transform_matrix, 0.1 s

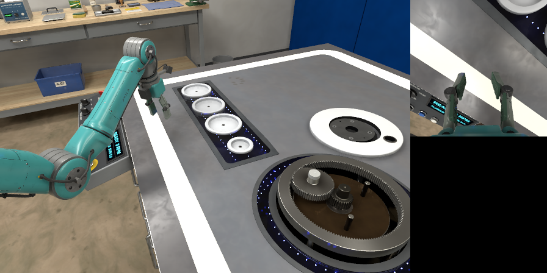R 1013 -42 51, 18 -2 -98, -10 -100 1, 50. Camera 322 -559 538, 73 37 -58, 42 -91 -5
matrix: 0.979 -0.098 0.180 1.013 -0.095 -0.995 -0.024 -0.042 0.181 0.006 -0.983 0.051; gripper: 0.050

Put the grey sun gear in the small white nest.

matrix: 0.947 -0.159 0.278 1.008 -0.151 -0.987 -0.049 -0.091 0.283 0.004 -0.959 0.065
